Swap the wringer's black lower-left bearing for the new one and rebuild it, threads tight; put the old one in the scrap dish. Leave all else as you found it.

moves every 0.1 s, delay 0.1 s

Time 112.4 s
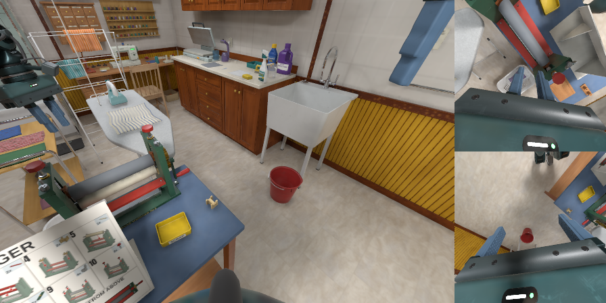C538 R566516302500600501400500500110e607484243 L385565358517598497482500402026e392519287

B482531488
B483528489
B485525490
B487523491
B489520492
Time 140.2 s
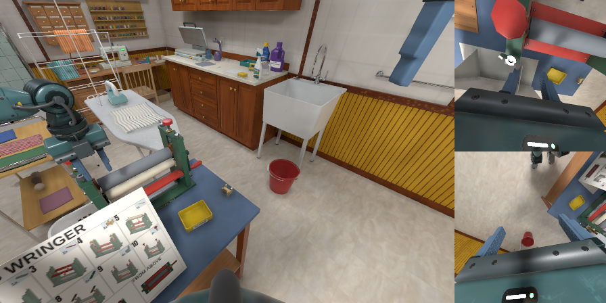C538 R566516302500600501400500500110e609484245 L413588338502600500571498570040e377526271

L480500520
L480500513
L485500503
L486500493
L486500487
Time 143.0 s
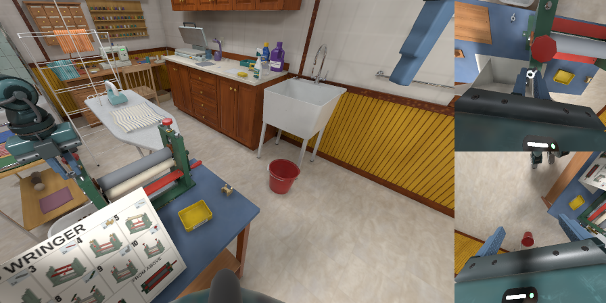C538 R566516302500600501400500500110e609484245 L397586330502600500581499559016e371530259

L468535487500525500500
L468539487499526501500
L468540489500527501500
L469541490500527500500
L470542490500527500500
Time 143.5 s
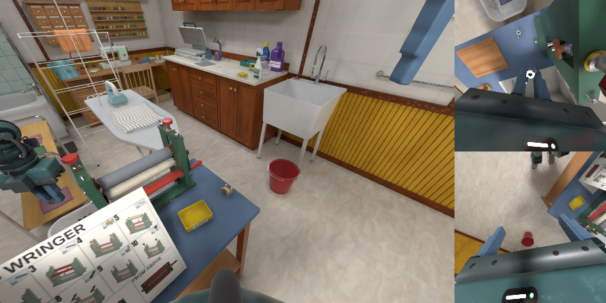C538 R566516302500600501400500500110e609484245 L378610324501600499600499508016e368538251

L470543492500527500500
L471543494500527500500
L473543495500527501500
L473544496500527501500
L474544499500527500500
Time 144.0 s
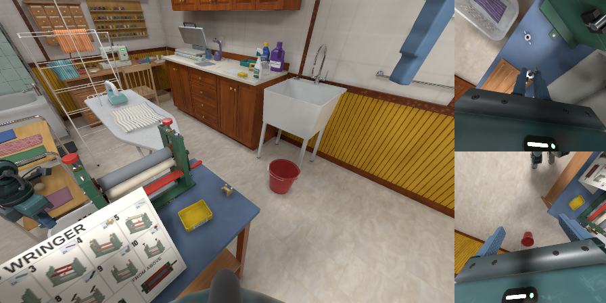C538 R566516302500600501400500500110e609484245 L364632321500600499593499463016e369543255

L476544502500527500500
L480541504500525500500
L486534505501519500500
L492525505501512500500
L496518503500506501500
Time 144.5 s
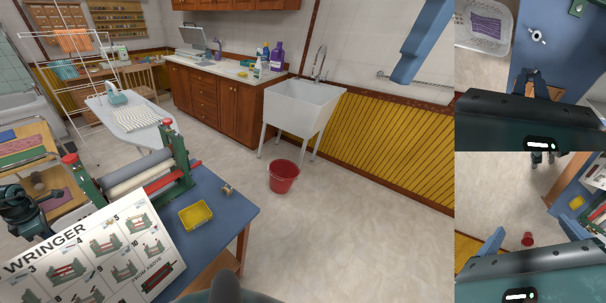C538 R566516301500600501400500500110e609484245 L354653323501600500571499430016e375553266

L499513501
L500510500
L500508500
L500505500
hold
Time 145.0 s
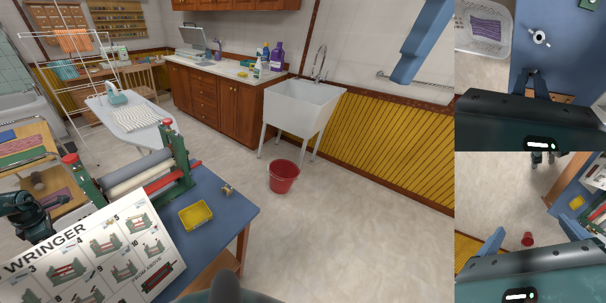C538 R566516302500600501400500500110e609484245 L354659323500600499570500429016e377557269

hold
L500499500500500500514
hold
hold
hold
L500498500
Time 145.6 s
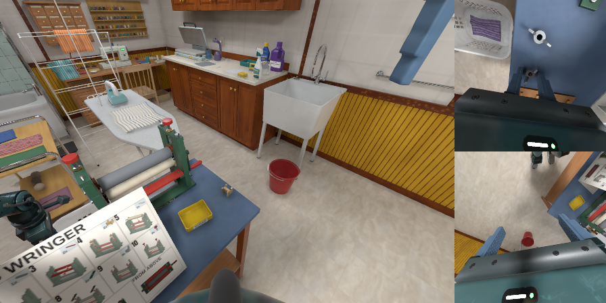C538 R566516302500600501400500500110e609484245 L354659323500600499570500429030e377557269

L500490500
L500480501500501500500
L498471502500503499500
L497465504500505499500
L496458507500508500500
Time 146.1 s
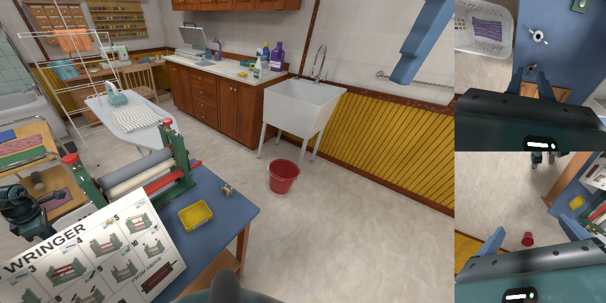C538 R566516302500600501400500500110e609484245 L353648324500600500568500427030e373550264

L497452509500509500500e494480492
L499450509500509500500e495480492
L501451509499509500497
L504451510499509500500
L506450511500509500500
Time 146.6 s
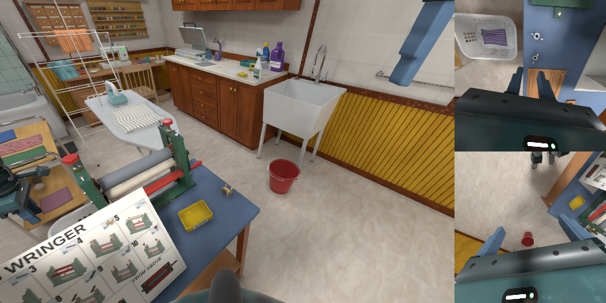C538 R566516302500600501400500500110e609484245 L353622329500600500554500416027e371541260

L510451511500510500500
L514453511499510500500
L519454513499509500500
L522456513500509499500
L527459513500509499500e505485508
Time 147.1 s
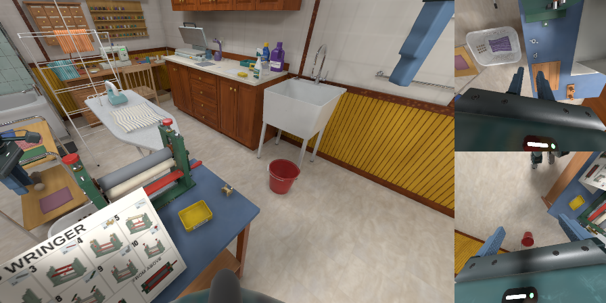C538 R566516302500600501400500500110e609484245 L360595335500600500538500407027e372534261

L532462513500509500500e507482512
L537467513500509500500e508484513
L540471513500509500500e508489513
L543477513500510500500e509490514
L544483511499510500500e511489516
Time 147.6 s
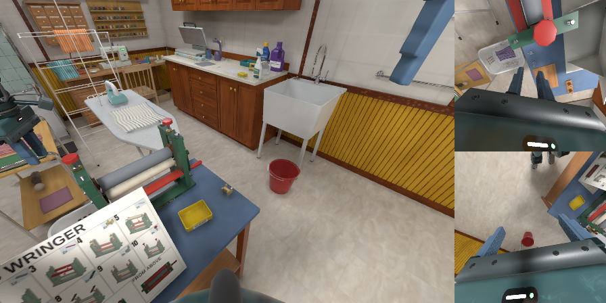C538 R566516302500600501400500500110e609484245 L380576342500600500520500402027e376527268

L539488509500507500500
L531494507500505499500
L517498504500503499500
hold
L500500500
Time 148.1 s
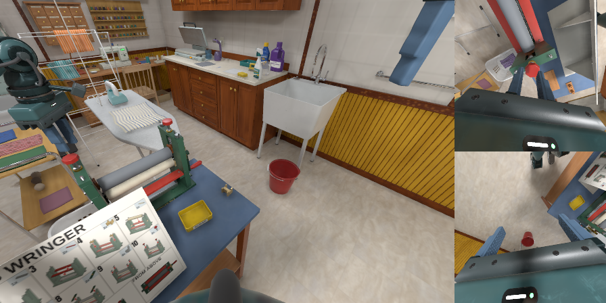C538 R566516302500600501400500500110e609484245 L396571345500600500510500400027e379524272

hold
B500500499
B504496491
B511488476
B519479460
B524472449
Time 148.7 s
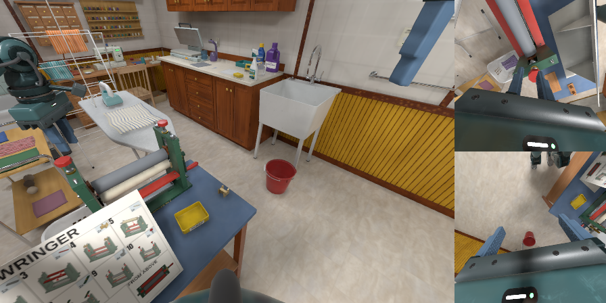C538 R566516301501600501400501500110e612484245 L396571345500600500510500400027e383524276

B526469443
B525470443
B522474451
B517481463
B510489477
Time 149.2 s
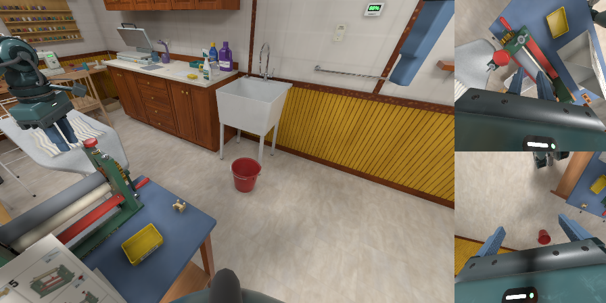C539 R566517302500600501400500500110e608484244 L396571345500600499510500400027e379524272

hold
L497500498
hold
hold
hold
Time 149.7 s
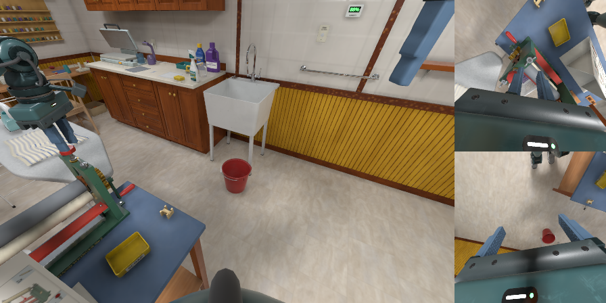C538 R566516301500600501400500500110e609484245 L396571345500600500510500400027e380524272

hold
hold
L500505500
L501510501
L501510501
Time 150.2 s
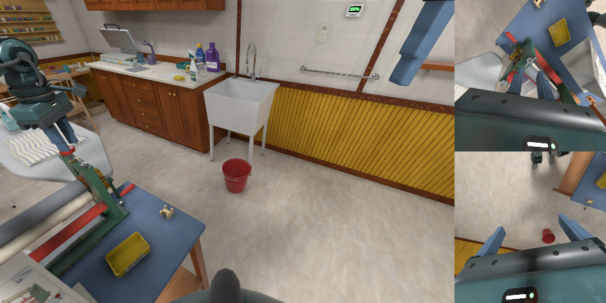C538 R566516302500600501400500500110e609484245 L396573345500600500510500400027e379525272

L501507501
hold
L500501500500501500500
hold
hold
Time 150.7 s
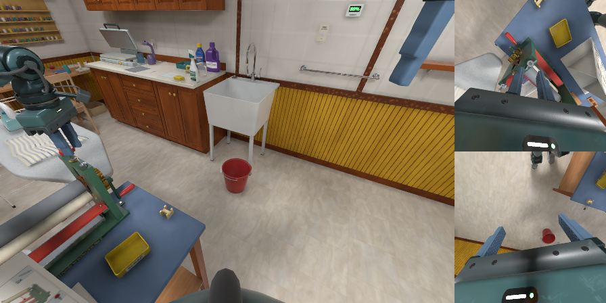C538 R566516302500600501400500500110e609484245 L396575346500600500509500400027e379525273

hold
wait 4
L501510500500500499500
L501521500
L500525499501499499500
L500522500
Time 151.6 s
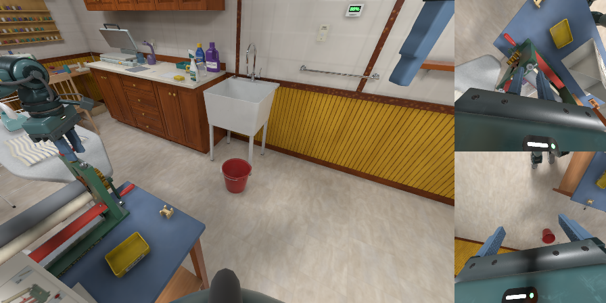C538 R566516302500600501400500500110e609484245 L396582346501600500510500400027e378528272

L500519500
L500517500500497500500
L500510500500478500500
L500503500500458500500e501497501
L500500500500449500500
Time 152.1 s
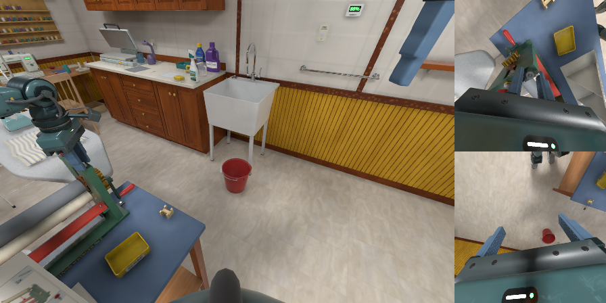C538 R566516302500600501400500500110e609484245 L396589346501600501550500413027e378530272

L501500500500447500497
L500500500500448499496
L500500500500451499500
L500500500500453500503e501495500
L500500500500457500500
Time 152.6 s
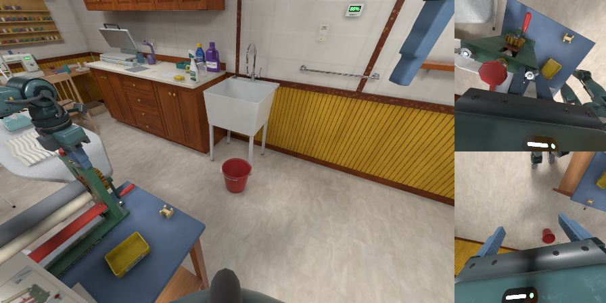C538 R566516302500600501400500500110e609484245 L396589346502600501598498482024e378529272

L500500500500461500500
L500500500500463500500
L500500499500459500500
L500500499500454500500
L500499500499452500500e502496502
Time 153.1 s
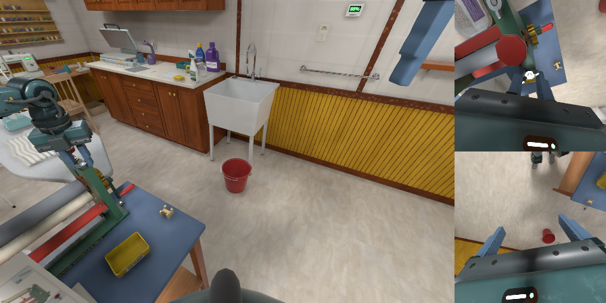C538 R566516302500600501400500500110e609484245 L396589345501600501576498565026e378528272

L502499500499454500514
L509500500500471500500
L516500499
L515499501
L513499504
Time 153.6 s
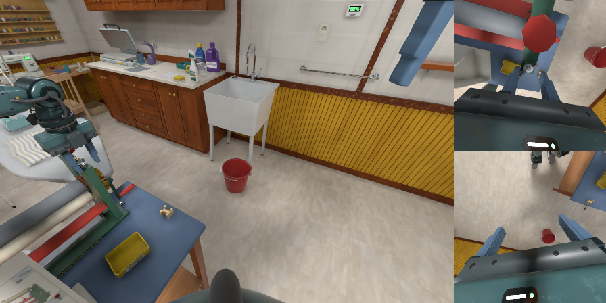C538 R566516302500600501400500500110e609484245 L401589346501600500549499587040e379527273

L512500511
L510500517
L505500516
L498499513
L485500513
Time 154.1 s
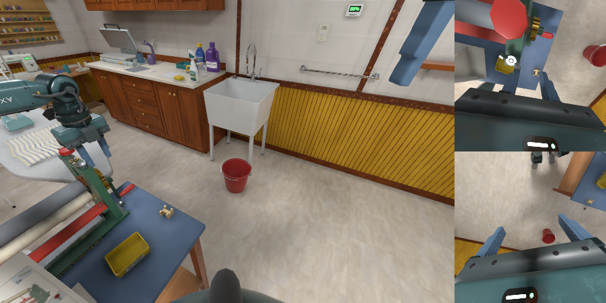C538 R566516302500600501400500500110e609484245 L405589353501600500549499587040e384526280

L476500514
L477501508
L484501500
L488500490
L490499483
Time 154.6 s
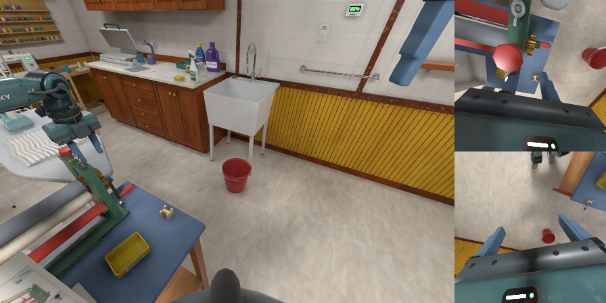C538 R566516301500600501400500500110e609484245 L395589355502600500549499587040e384528280

L495500483e489497484
L502500486e493496489
L515500486
L524499486
L522499492
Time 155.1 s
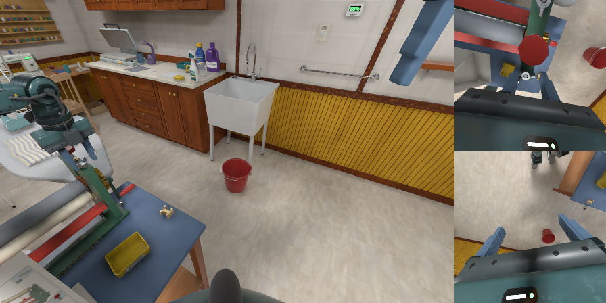C538 R566516302500600501400500500110e609484245 L399589346501600501549499587040e379527273

L515499501
L512500510
L510500517
L505500517
L498500514
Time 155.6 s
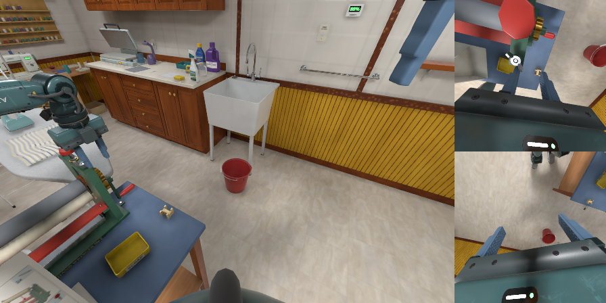C538 R566516302500600501400500500110e609484245 L405589352501600500549499587040e383526279

L486500513
L477500514
L482500509
L493500503
hold
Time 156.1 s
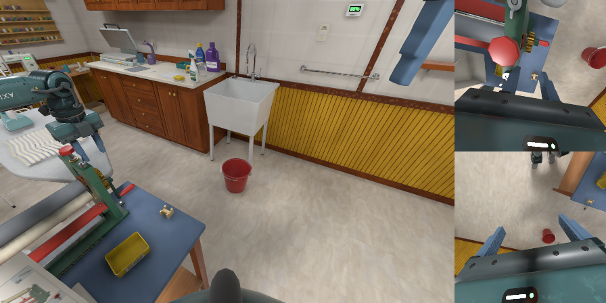C538 R566516301500600501400500500110e609484245 L398589357502600500549499587040e386527282

hold
L495500499
L490500496
L488500489
L490501483
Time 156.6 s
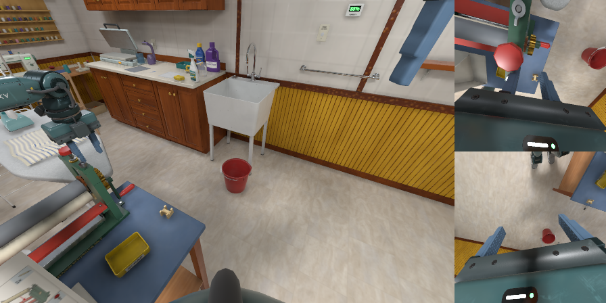C538 R566516302500600501400500500110e609484245 L395589353501600501549499587040e384527280

L495501484
L502500487
L514499487
L524499486e496495492
L523499491
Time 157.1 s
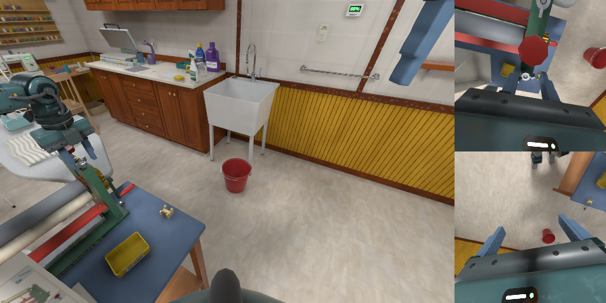C538 R566516302500600501400500500110e609484245 L399589346501600501549499587040e379527273

L516499500
L512500511
L510500517
L505500517
L498500514
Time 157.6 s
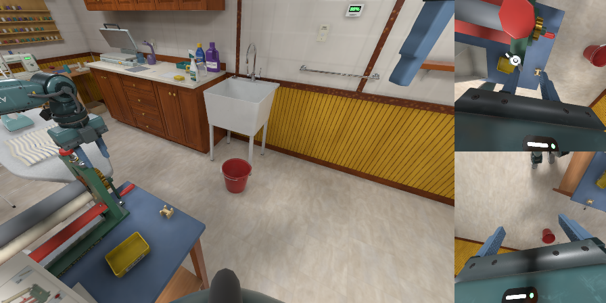C538 R566516302500600501400500500110e609484245 L405589351501600500549499587040e384526279

L485500513
L476500513
L477500508
L484500500
L488500490
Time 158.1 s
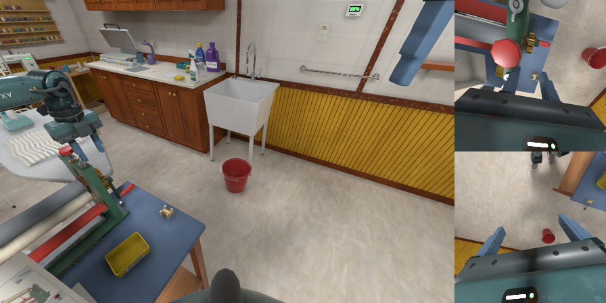C538 R566516301500600501400500500110e609484245 L396588356502600500549499587040e385527281

L490500483
L495500483
L502500486
L515500487
L524500486
